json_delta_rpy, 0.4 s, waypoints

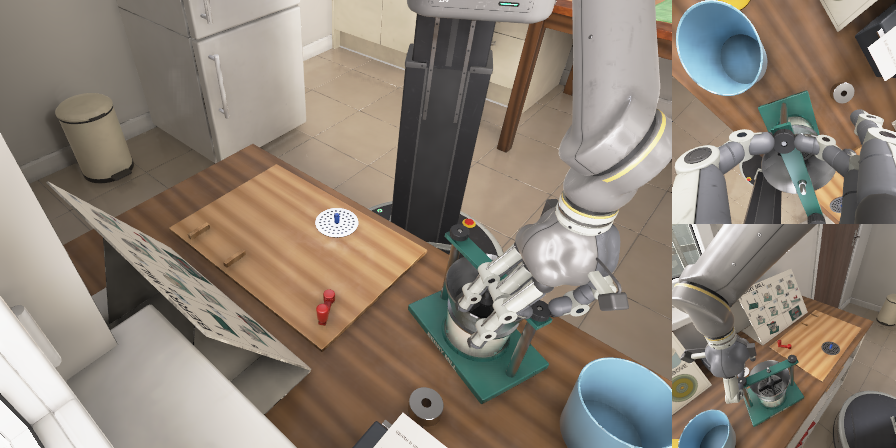R 737 160 920, 0 0 -100, 30 -95 0, 23, tips 0 -24 157, 30 96 176, 0 22 160, -30 95 176. Base. Camera 1193 -23 1461, -72 -16 -68, -22 98 -1

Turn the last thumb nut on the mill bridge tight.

{"arm": {"position": {"x": -2.6, "y": 0.8, "z": -0.1}, "rotation": {"roll": -0.2, "pitch": 0.1, "yaw": -13.6}, "grip": 0.05, "thumb": {"thumb_x": 0.0, "thumb_y": 13.6, "thumb_z": -6.7}, "index": {"index_x": 0.0, "index_y": 0.0, "index_z": -0.2}, "middle": {"middle_x": 0.0, "middle_y": -26.3, "middle_z": -14.9}, "ring": {"ring_x": 0.0, "ring_y": 0.5, "ring_z": -0.3}}}
